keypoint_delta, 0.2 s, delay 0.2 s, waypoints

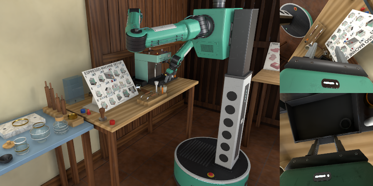R 235 586 1871, -30 93 23, 63 1 77, 49. L -37 224 1461, -1 100 0, -99 -1 15, 61. Base. Camera 628, -1 35 94, 100 2 0

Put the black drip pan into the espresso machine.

R500505500506500508494499492 L500500500 B500500500
